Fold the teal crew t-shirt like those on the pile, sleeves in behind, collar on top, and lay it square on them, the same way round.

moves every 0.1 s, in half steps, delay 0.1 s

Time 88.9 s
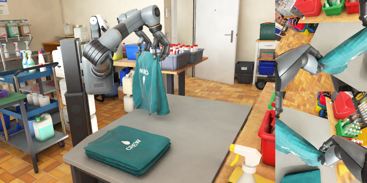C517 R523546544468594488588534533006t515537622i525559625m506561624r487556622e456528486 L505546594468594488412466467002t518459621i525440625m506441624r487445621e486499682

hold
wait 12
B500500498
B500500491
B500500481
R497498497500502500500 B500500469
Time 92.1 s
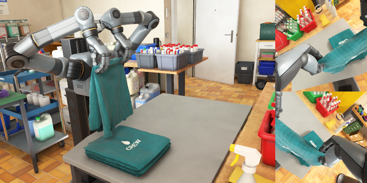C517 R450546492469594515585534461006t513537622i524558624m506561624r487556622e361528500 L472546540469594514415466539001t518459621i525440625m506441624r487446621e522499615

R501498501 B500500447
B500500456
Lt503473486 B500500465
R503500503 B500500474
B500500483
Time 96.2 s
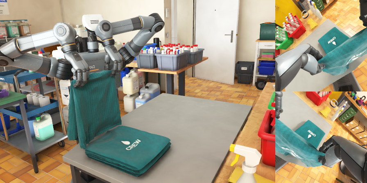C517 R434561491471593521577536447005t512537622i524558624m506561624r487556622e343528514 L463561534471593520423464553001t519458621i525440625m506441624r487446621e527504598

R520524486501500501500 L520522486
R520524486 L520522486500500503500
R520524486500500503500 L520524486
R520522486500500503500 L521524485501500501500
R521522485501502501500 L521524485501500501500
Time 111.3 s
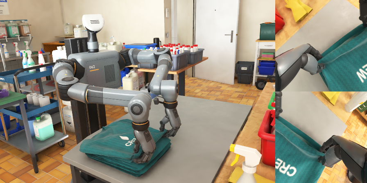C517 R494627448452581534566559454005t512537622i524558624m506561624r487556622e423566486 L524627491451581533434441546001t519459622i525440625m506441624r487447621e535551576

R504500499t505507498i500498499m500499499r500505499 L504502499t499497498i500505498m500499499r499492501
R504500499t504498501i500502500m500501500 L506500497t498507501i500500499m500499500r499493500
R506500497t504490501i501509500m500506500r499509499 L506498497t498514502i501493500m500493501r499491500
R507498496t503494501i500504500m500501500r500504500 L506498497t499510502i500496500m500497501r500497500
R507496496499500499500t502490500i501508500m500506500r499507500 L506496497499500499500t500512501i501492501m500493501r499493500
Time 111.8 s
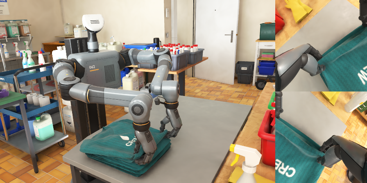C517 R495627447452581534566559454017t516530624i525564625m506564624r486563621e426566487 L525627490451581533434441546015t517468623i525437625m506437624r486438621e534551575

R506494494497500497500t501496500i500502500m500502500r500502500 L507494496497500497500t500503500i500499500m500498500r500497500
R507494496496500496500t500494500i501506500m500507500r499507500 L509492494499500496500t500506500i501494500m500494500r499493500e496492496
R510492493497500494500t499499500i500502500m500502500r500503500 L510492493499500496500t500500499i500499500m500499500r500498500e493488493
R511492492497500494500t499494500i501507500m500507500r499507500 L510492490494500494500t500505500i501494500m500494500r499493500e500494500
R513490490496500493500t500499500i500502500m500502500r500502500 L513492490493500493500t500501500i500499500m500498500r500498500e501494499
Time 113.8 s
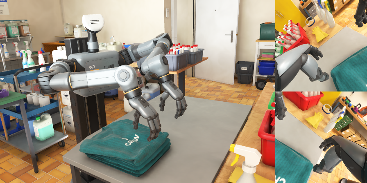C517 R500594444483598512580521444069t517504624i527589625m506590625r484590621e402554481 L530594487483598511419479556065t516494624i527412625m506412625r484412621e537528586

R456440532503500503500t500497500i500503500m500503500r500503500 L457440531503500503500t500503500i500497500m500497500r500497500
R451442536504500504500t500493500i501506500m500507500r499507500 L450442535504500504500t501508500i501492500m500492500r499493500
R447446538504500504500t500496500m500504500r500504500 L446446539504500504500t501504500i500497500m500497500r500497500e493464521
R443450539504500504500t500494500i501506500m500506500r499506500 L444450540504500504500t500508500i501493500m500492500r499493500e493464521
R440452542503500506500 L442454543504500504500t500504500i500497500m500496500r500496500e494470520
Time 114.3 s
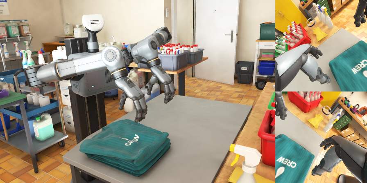C517 R487578453481597513580523444085t516496624i528598625m506597625r483597621e389546482 L517579496480597513420476555080t517502624i528405625m506405625r483405621e535519592

R440456545503500506500t501496499i500504500m500505500r500505500 L439456543504500504500t500507499i501493499m500492499r499493500e493474518
R440462545504500504500 L439460543504500504500t500503499i500496499m500496499e491476517
R443466542504500504500t500496499i500503499m500505500r500504500 L442466540504500504500t500505499i501495499m500494500r499494500e493478515
R446470539506500506500t500498500i500501500m500502500r500502500 L447470538504502504500t500502500i500498500m500498500r500498500e493480513
R453476532t500496499i500503499m500504500r500504500 L456476532504502504500t500504499i500497499m500496500r500496500e493482510
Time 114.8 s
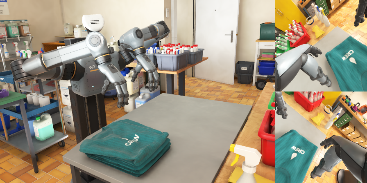C517 R470568465477596516579528445096t517490623i529603624m506604625r482604621e375540486 L500568508476596516421472554096t517510623i529396624m506396625r482396621e533512597

R464480526504500504500i500503499 L463480528
R473486521 L471486519503500503500
R480490514 L480490514
R489494506 L490496507
hold
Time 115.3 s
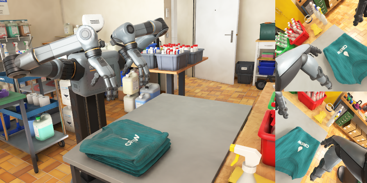C517 R461563471475595518578531445096t517487622i529606623m506607625r482607621e369538489 L491563514474595518422469554096t516513622i529394623m506393625r482393621e532510598

hold
hold
R499504499t500501500i500499500m500499499r500499500 L501504501t500499500m500501500r500501500
R494510497t500502501i500498501m500498500r500497500 L501510507t500498501i500502501m500502500r500503500
R489516494499500499500m500498500 L501518510500498500500t500497501i500504501m500501500
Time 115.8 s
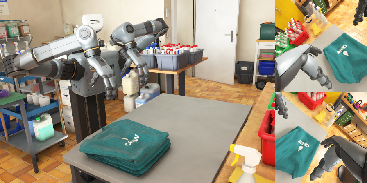C517 R461564470474595518578531446096t517487622i529605624m506606625r482607621e368538489 L491564514474595518422469554096t517512622i529394623m506393625r482393621e533510598

R486522491497502497500t500504501i500497501m500497500 L504524513t500497501m500504500r500504500
R482528490t500505501i500496501m500499500r500498500 L505530517
R478534488499502499500t500511503i499492502m500497500r500495500 L505538520500498503500t500495501i500503500m500502500r500501500
R478538486499502496500t500502501i500497500m500496500 L507542521t500497501i500502501r500503500
R476542484497502494500t500508501i500497501m500498500r500495500 L508544523501498501500t500491502i500505501m500502500r501506500
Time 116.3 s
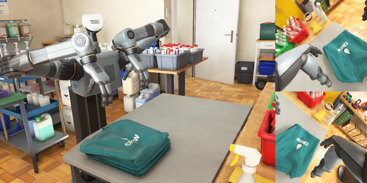C517 R456571467477596517578529444088t517496624i528599625m506603625r483601621e361539493 L492573519473595518421468553091t517507624i528400625m506397625r482398621e536513601

R475542486t500499499i500501499m500499500r500499500 L507544524t500498500i500503500r500501500
R473540487497502497500i500497499m500495500r500495500 L507544524501498501500t500497499i500503499m500505500r500504500e510508513
R475540486497502497500i500498499 L507544524501496501500t500499499i500502499m500505500r500504500
R473542484497502497500t500502500i500496500m500495500r500495500 L505544523t500498499i500504500m500505500r500503499
R475542486497502497500t500506499i500496500m500495500r500496500 L507546521500498500500t500495500i499505500m500505500r500504500
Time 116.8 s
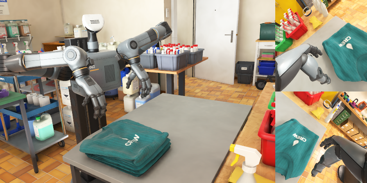C517 R449583463480597515578525442083t517497625i528596625m506597625r483595621e353537499 L494585525472594518421466551081t517502624i528405624m506403625r483404621e539517605

R475542486497502497500t500503499i500495500m500495500r500495500 L505546523501498501500t500495500i499506500m500505500r500504500
R476542490496502496500t500502499i500496500m500495500 L501544521501496501500t500495500m500505500r500505500
R477542494496502496500t500502500i500499500m500499500r500497500 L500544520t500496500i500504500m500505500r500504500
R479542496496504496500t500511501i500494501m500497500 L497546520499498499500t500499500i500501500m500501500r500504500
R482542498497504494500t500503500i500498500r500498500 L496546518499496499500t500491500i500506500m500502500r500504500
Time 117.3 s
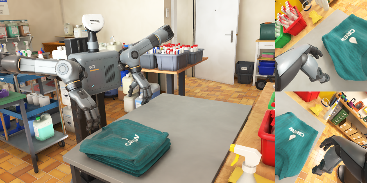C517 R443595460484598512577520440072t517502624i528590625m506591625r484589621e348535504 L495598531471594518420466549067t517495624i527412625m506410625r484410621e542521606

R483542500497502494500t500505500i500498500m500498500r500499500 L494546520t500498500i500502500m500502500r500502500e504512496
R483544503494502494500t500512500i500493500m500496500r500499500 L494546520500498500500t500495500i500503500r500503500e503512494
R483544503494504494500t500501500i500499500m500499500r500499500 L494544517499496499500t500488499i499508500m500506500e504514493
R483542503496504496500t500506500i500496500m500496500 L494544517t499500500i500501500m500504500
R483544503496504496500t500494500i500503500m500499500r500499500 L493544515497498497500t500503500r500501500
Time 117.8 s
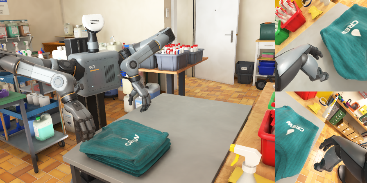C517 R439607460490599509576513437057t517512624i527584625m506587625r484588621e345533508 L493610536471594516418467546051t517485623i527419625m506414625r484415621e544526604

R487544504496502496500r500499500 L493542513497498494500e506526483
R491534503496502496500 L489532508499500496500e526582489
R493526501 L496520504499500496500e540640506
R497522503499500499500 L504516504496498496500e530640516
R499520501499500499500 L504516504496498496500e513612510
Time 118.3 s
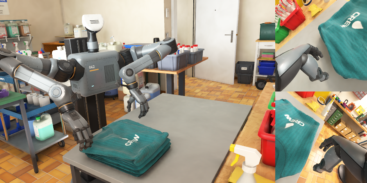C517 R436617460493600506575509435062t517508624i527586625m506586625r484587621e344533509 L492619538475596514416471546058t517490624i527416625m506415625r484415621e550550603

R496526501497502497500 L497518503496498493500e501594504
R494536503496502496500 L493526504494498491500e494572497
R499538501 L493526504494498491500e493544493
R499532501497502497500 L496524504496500493500e494526494
R499524501 L499518504497500494500
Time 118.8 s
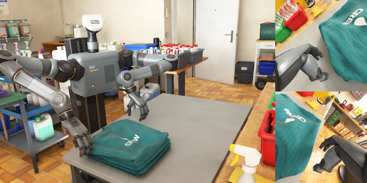C517 R435625460496600503575505434062t517508624i527586625m506586625r484587621e344536507 L491625539481598509413479546058t517490624i527416625m506415625r484415621e549567603

R499516501499500499500 L500512503499500496500
R500510503 L499508501500500497500
hold
R503502503 L499500499
R504502504 L499500496
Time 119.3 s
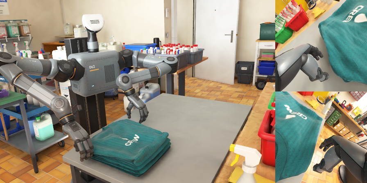C517 R435629461497600502575504433062t517508624i527586625m506586625r484587621e345537507 L491628539484598509413482546058t517490624i527416625m506415625r484415621e549568602

R504502507 L496502493
R504502507 L494502491
R506502509 L493502493
R507502510 L493504493
R508504511 L494504491
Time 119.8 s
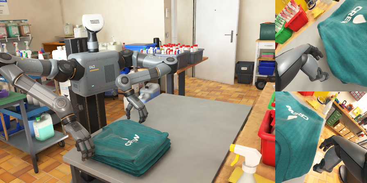C517 R437629463497600502575504434062t517508624i527586625m506586625r484587621e345538506 L490629537484598509413482546058t517490624i527416625m506415625r484415621e548569599

R508504511 L493504490
R508504511 L492504489
R508504511 L492504489
R508504511m500499500r500497500 L493504490
R508504511t500507500i500497500m500497500r500495500 L493504490
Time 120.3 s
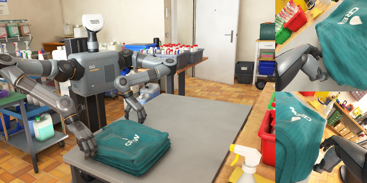C517 R439631466497600502575504433062t517508624i527586625m506586625r484587621e345540505 L488630534484598509413482546058t517490624i527416625m506415625r484415621e546570596

R507502510t500513499i500494500m500496500 L494504491
R506502509t500515498i499492499m500495499r500497500 L493502493
R506504509i499493499m500494499r500495500 L494502494
R504504507t500504499i500494499m500493499r501492500 L497502494
R503502506m500494500r501491500 L497502497
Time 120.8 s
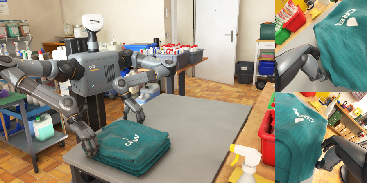C517 R441632468497600502575504433039t517522622i526578624m506579624r485579621e346541504 L486631532484598509413482546058t517490624i527416625m506415625r484415621e545571594

R503500503t500499500i500498500r501493500 L497500497
Rt500498501m500498501r500495500 L499500499
Rm500498501
Rr500498500
Ri500499500r500498500
Rm500499500
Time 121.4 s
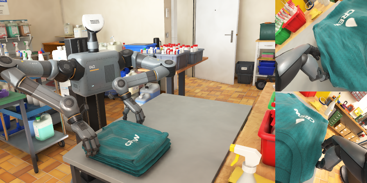C517 R441632469497600502575504433037t517521623i526575624m506573625r485569621e346541504 L486631531484598509413482546058t517490624i527416625m506415625r484415621e544571593

R500498503 L499500499
R503498506r500499500 L497498497
R506498506m500499500 L497498494
R506498506 L497498494
R503498506 L496498496
L497498497
